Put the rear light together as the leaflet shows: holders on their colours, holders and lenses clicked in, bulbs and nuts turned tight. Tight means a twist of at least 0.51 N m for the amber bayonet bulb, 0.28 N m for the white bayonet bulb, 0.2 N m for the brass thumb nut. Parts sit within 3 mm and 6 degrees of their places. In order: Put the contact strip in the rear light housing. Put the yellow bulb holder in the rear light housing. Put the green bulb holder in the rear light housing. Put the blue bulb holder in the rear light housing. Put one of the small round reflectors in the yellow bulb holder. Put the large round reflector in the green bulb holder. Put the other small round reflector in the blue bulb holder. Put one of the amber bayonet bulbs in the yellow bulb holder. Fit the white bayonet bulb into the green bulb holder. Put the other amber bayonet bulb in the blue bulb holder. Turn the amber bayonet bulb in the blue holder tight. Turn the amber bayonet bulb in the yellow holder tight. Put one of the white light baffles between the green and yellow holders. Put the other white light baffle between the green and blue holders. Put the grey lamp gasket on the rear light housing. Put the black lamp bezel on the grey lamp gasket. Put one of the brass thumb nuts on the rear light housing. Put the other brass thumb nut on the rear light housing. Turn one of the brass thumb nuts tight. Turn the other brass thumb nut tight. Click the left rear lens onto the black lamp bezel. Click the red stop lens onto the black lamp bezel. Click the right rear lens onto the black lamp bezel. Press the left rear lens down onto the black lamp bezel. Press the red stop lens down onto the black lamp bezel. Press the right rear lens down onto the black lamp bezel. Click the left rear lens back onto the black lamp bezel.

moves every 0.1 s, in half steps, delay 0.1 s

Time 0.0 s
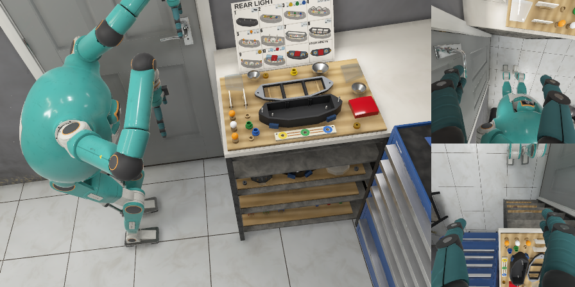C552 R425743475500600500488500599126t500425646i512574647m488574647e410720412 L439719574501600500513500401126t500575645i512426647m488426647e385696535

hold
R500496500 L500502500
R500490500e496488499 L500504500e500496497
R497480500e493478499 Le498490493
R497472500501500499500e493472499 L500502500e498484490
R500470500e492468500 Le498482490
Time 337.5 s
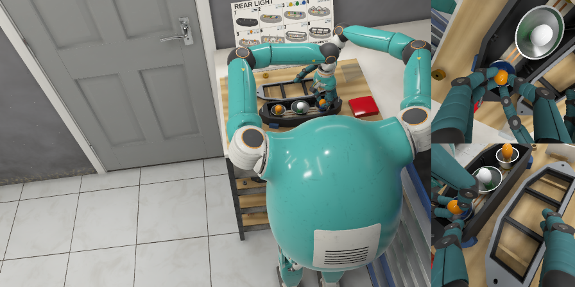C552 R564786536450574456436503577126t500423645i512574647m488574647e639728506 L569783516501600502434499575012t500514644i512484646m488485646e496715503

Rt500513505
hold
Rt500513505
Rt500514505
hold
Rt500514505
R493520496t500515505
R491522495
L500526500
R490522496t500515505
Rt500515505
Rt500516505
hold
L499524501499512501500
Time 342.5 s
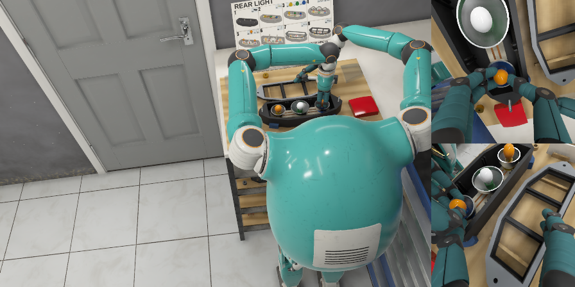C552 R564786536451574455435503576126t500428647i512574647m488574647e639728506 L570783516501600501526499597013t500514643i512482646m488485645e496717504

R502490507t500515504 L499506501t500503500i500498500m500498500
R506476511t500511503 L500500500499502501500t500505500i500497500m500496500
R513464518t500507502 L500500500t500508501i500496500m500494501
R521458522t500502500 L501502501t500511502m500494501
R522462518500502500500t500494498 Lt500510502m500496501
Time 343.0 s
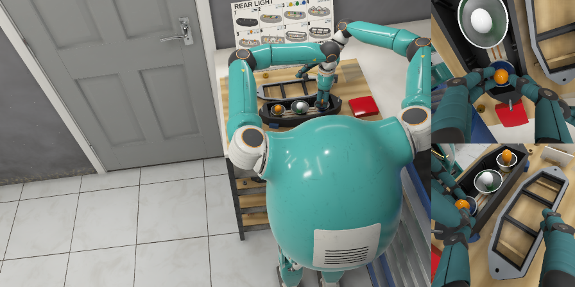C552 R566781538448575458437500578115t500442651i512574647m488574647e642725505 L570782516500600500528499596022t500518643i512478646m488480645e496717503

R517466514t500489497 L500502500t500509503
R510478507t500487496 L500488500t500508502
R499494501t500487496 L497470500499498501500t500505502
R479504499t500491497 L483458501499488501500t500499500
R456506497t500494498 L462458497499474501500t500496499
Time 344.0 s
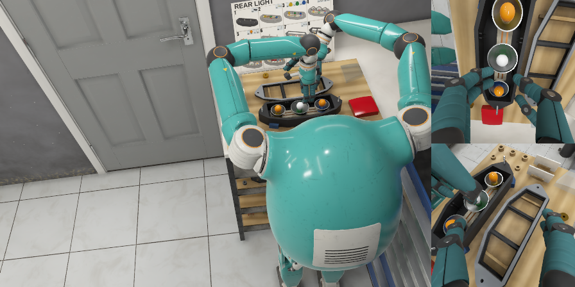C552 R551773540448575459438499578126t500425646i512574647m488574647e630722508 L550771515500600501481499598032t500526646i512476646m488477646e477709499

R409504492e424506508 L399506493499432501500
R425502493e435506502 L428520495499450501500
R446502496 L462532497499472501500
R474502498 L486524498499488501500
hold
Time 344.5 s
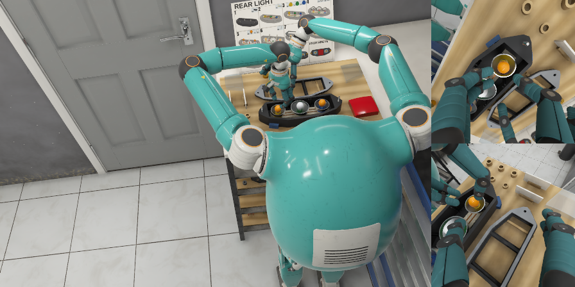C552 R529773538448575458437500578126t500425646i512574647m488574647e611723510 L528775513500600501434500575032t500525646i512476646m488477646e457709491

R500502500 L501502501
hold
R500502500
hold
hold
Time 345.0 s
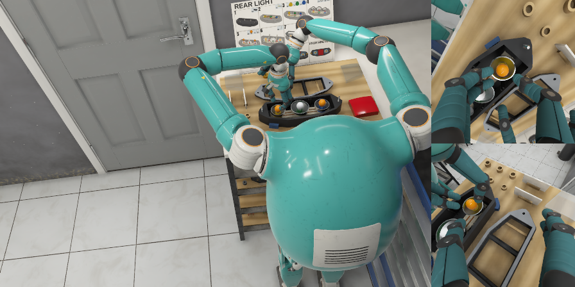C552 R528774538448574458438500578126t500425646i512574647m488574647e610723510 L527776513500600500433500574032t500525646i512476646m488477646e457709491

hold
R500502500
R500504500 L500502500
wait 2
R499502499
hold
L500504500
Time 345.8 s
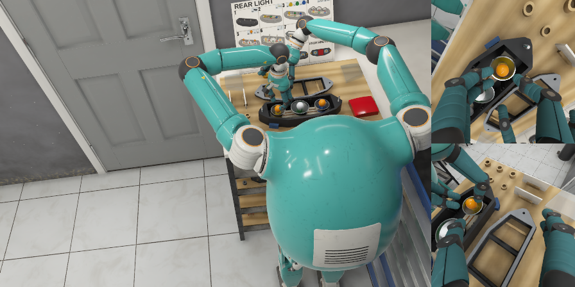C552 R528774538448574458438500578126t500425646i512574647m488574647e610724510 L527776513500600500433500575032t500525646i512476646m488477646e457709491

L497514500
L496524499503498500500
L497528497
L499524499500500500500
L500514500
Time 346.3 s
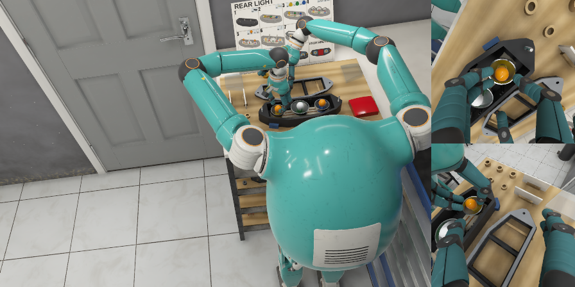C552 R528774538448574458438500578126t500425646i512574647m488574647e610724510 L527781513500600502433499574032t500525646i512476646m488477646e456711491

hold
Li500500501
Lm500499501
hold
hold
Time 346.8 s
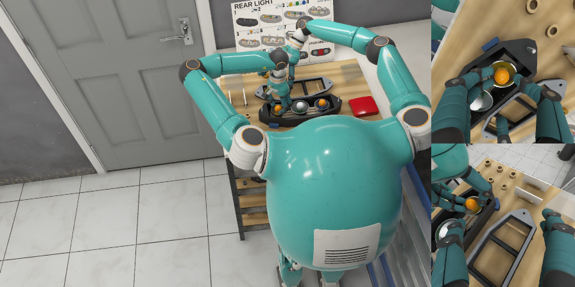C552 R528774538448574458438500578126t500425646i512574647m488574647e610724510 L527782513500600501433499574032t500525646i512476646m488477646e456712492

hold
hold
L500504503t500495500i500505500m500505500
L503504506
L503504506t500495500i500505500m500505500
L504504504t500499500i500502500m500505500
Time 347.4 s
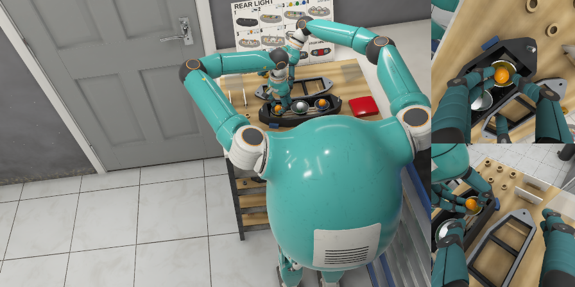C552 R528774538448574458438500578126t500425646i512574647m488574647e610724510 L527782514500600501433499574026t500522646i512479647m488479647e457713492

Li500501500m500502500
Lt500487495i500511496m500508497
Lt500474488i500520492m500517493
Lt500466482i500528488m500523489
Lm500519491
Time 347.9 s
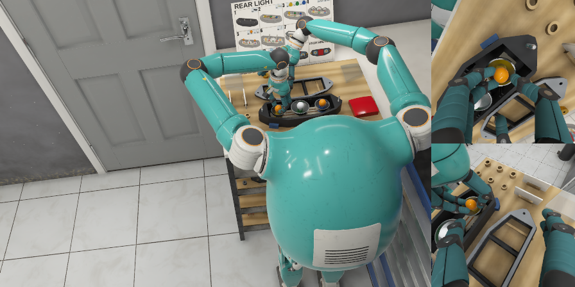C552 R528774538448574458438500578126t500425646i512574647m488574647e610724510 L527783514500600501433499574019t500520645i512480647m488488644e457713492

Lt500469483i500527488m500516492
Lt500471484m500515492
Lt500472485i500526489m500514493
Lm500513493
Lt500473486i500525489
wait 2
R491514495 L501508496t500476488i500523491m500511494
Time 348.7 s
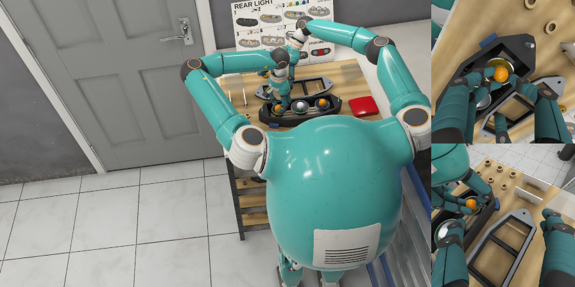C552 R528774538448574458438500578126t500425646i512574647m488574647e610724510 L527782515499600502433498574015t500517644i512480647m488491644e457712492

R483530486501500499500 L501510496t500473487i500525490m500512494
R480536484 L501512496t500471484i500527488m500514492
R480532487501498499500 L501514496m500515492
R483528489 L501516496t500470484
R490520493 L501518496
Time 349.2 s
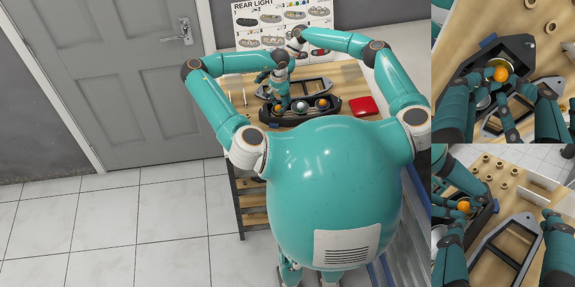C552 R523782534449575458437501578126t500425646i512574647m488574647e608727510 L527782515499600502433498574015t500517644i512480646m488492643e457712492

R496510496 L501520496
L501522496
R497502500t500501500
L501522496
hold
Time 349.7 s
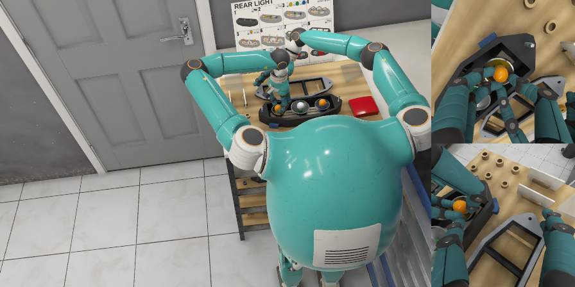C552 R522784534450575458436501577126t500424645i512574647m488574647e606729509 L527783515499600503433497574014t500517644i512479646m488492643e457713492

hold
R497496500
Rt500502501
hold
Lt500471484m500507496
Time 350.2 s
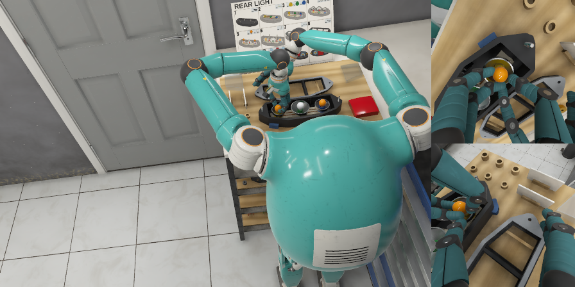C552 R522784534449575458437500577126t500427646i512574647m488574647e606729509 L527783515499600503433497574011t500517644i512479646m488499640e457713492

L503522494
Rt500498499
hold
hold
Rt500497499
hold
hold
hold
hold
hold
Rt500497499
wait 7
Rt500499499
Lt500472485i500528489
R503496503 L501516496t500479491i500522493m500499501
R504494504 L501512499t500495498i500509498m500487505
R504494504 L501506499t500506502i500499500m500478507
L500502500t500508502i500499500m500477507
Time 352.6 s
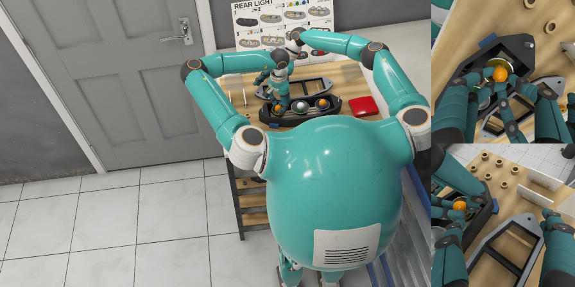C552 R523783534449575458437500577126t500424645i512574647m488574647e607729510 L527783515499600502433498574012t500517643i512478646m488498640e457713492

Rt500501501 Lt500509502m500478505
Lt500505501m500489502
Lt500501500m500497500
hold
L500502497t500496499i500503499m500504499
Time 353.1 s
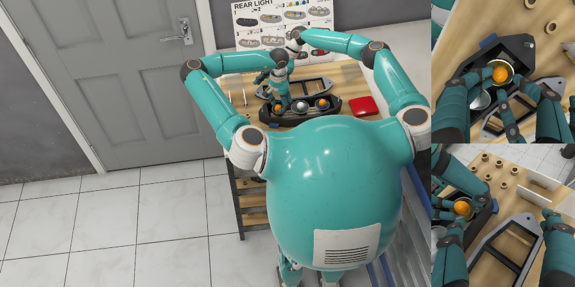C552 R523783534449575459437500578126t500424646i512574647m488574647e607728510 L527782515500600501433499574033t500525645i512476646m488475647e457713492

L498502493t500494499i500504499m500505499
L497500492
L498500493t500501501i500500501m500500501
L500502494m500498501
hold
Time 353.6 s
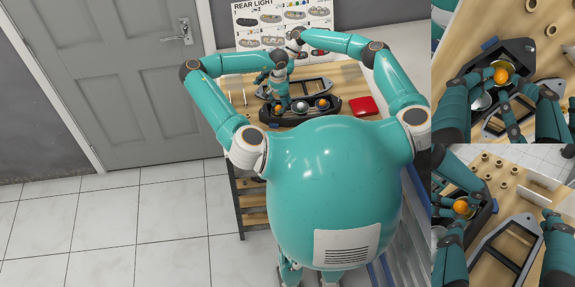C552 R523783534449575458437500578126t500425646i512574647m488574647e607728510 L527782513500600501433499574025t500521645i512479646m488479646e456713492

Lt500501500
hold
hold
Lt500494500i500506500m500505500
Lt500495500
Lt500495500i500506500m500505500
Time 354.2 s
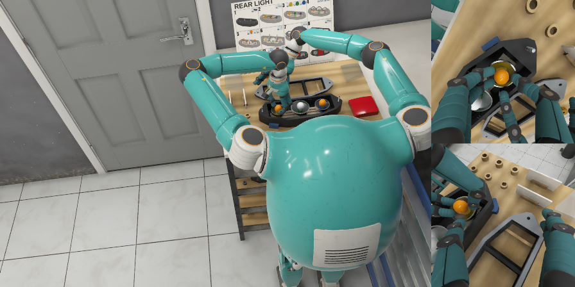C552 R523783534449575458437500578126t500425646i512574647m488574647e607728510 L527782513500600501433499574025t500521646i512480647m488479647e456713492

Lt500499500i500502500m500505500
Lt500487495i500510496m500508497
Lt500476489i500518492m500516493
Lt500472486i500521491m500519491
Lt500475488i500519492m500517493
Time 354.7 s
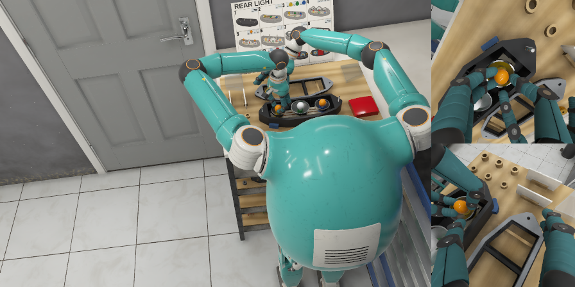C552 R523783534449575458437500578126t500425646i512574647m488574647e607728510 L527782514500600502433499574018t500519645i512483646m488485646e456712492

Lm500515493
Lm500515494
hold
Li500517493
hold
hold
hold
hold
Lt500477489m500514494
hold
hold
Lt500476489
Lm500515494
hold
hold
hold
hold
Lm500514494
Lt500477489
hold
hold
Lt500476489
hold
Lm500515494
hold
hold
hold
Lt500477489m500514494
hold
hold
hold
Lt500476489
Lm500515494
hold
hold
hold
Lm500514494
Lt500477489
hold
hold
hold
Lt500476489m500515494
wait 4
Lt500477489m500514494
hold
Lt500478490i500516494
L500506497t500473486i500520491m500517492
L500508497t500468483i500524489m500521490
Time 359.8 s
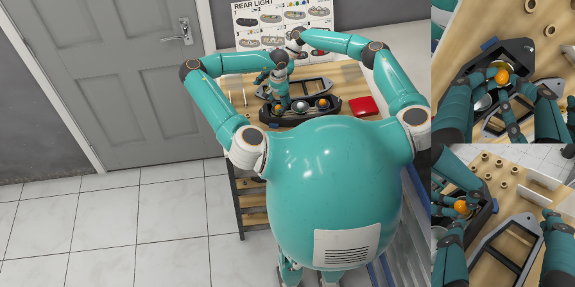C552 R523783534449575458437500578126t500425646i512574647m488574647e607728510 L527782514499600502433498574017t500518645i512484646m488485645e456712492

R499504499 L500510497t500467481i500525488m500522489
R498510496499502501500 L501512496t500468482
R498512496 L501514496m500522490
R497510497 L501516496
R496508499 L500518497
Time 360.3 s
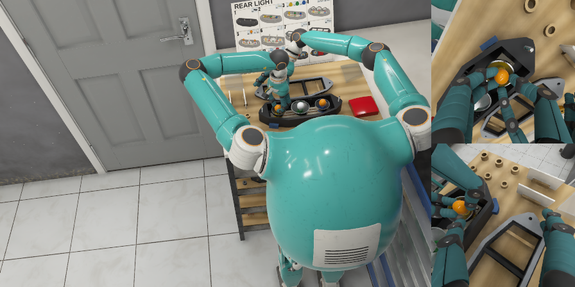C552 R522785534448575458438500578126t500424646i512574647m488574647e608729510 L527782514499600503433497574016t500518645i512484646m488486645e456712492

R496510499t500501500e499498501 L500520497m500521490e500504503
R494512497e499500501 L500522497
R494514497501500501500e500504500 L500524497
R493512496t500503501
Rt500504502 L498524496
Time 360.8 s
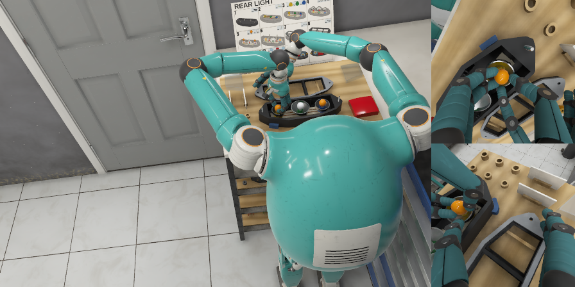C552 R522786534449574457437502578126t500422644i512574647m488574647e606730509 L527782514499600503433497574016t500518645i512484645m488486645e457711492

Rt500505502
R494510497
Rt500505503 Lt500472485i500521491m500518492
Rt500505503 L498520496t500487495i500509497m500508497
Rt500506503 L500514497t500501500i500500501m500499500
L499508499t500501500i500498500m500498500
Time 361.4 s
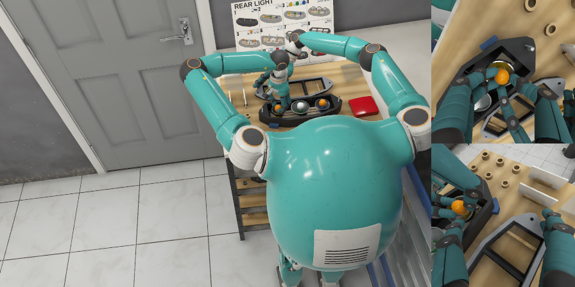C552 R522786533450574456437502577126t500423645i512574647m488574647e605730509 L527782514499600503433497574017t500519645i512484645m488486645e457711492

Rt500506502 L497500500t500501500i500498500m500498500
hold
Rt500506502 L499498501
hold
hold
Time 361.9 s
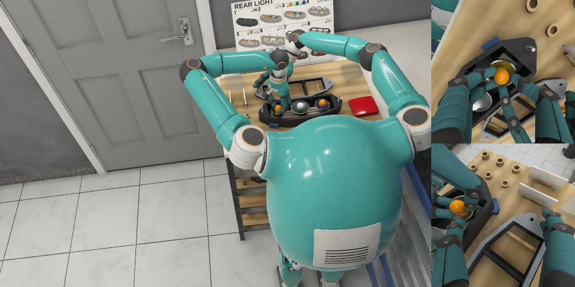C552 R522786533449575457437502577126t500424645i512574647m488574647e605730509 L527782513500600501433499574022t500521645i512481646m488483645e457712492

Rt500506502 L499496499t500499500
L499494499
L499492499
L499494499
Rt500507503
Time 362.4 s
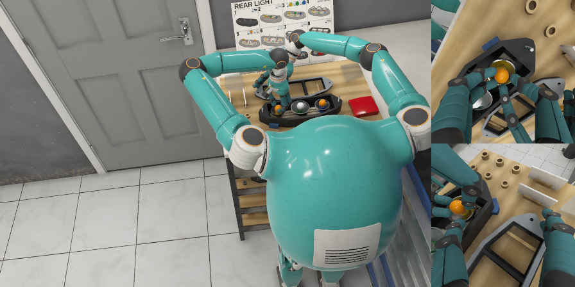C552 R522786533449575457437502577126t500424645i512574647m488574647e606730509 L527781513500600501433499574021t500520645i512481645m488483645e456711491

L500500500t500501500i500499501m500498501
L500502500t500502500i500498501m500496501
L500506500i500498501
L500508500m500497501
L500508500i500499500
Li500499500
